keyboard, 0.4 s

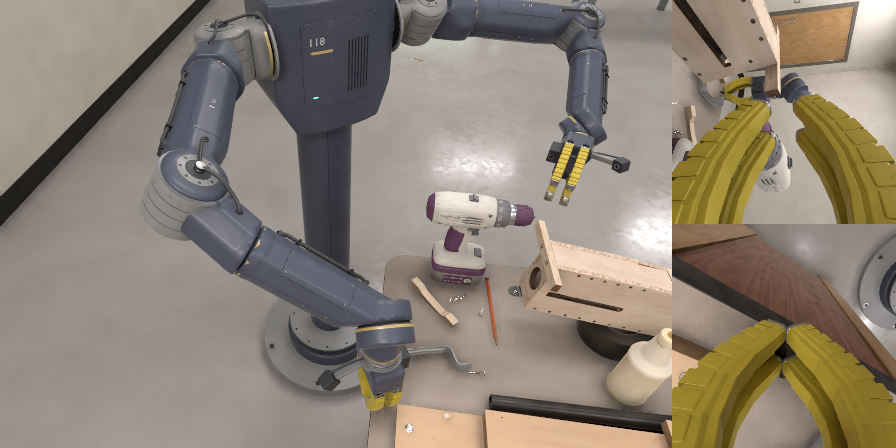R 66 847 404, 0 100 0, -29 0 96, 0. L 434 613 710, -50 2 -87, -1 -100 -2, 17. Camera 852, -1 70 71, 100 1 0

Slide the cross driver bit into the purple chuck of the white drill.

R> a1 s1 e16 L> x1
